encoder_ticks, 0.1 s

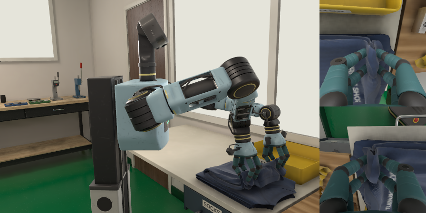R joints 112 1 -127 97 -77 62 138, 427 -6 104, 13 -16 -98, -61 77 -20, 11, tips 18 -13 131, 19 14 132, -19 14 131, -19 -14 131. L joints 77 30 -84 75 -100 74 -6, 580 116 104, 13 -16 -98, 61 -77 20, 10, tips 18 11 132, 19 -16 132, -19 -14 131, -19 12 132. Torso joints 716. Base. Camera 176 -928 532, -8 98 -16, 100 8 -3
3322,2057,608,3146,1167,2757,3616,11,18,-13,131,19,14,132,-19,14,131,-19,-14,131,2920,2384,1087,2903,912,2891,1977,10,18,11,132,19,-16,132,-19,-14,131,-19,12,132,716,0,0,2048

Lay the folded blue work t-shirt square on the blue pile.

3334,2053,592,3149,1153,2768,3623,0,18,1,126,19,-7,123,-19,-5,123,-19,4,123,2914,2371,1095,2890,908,2861,1974,0,18,-3,126,19,4,123,-19,3,124,-19,-6,123,716,0,0,2048
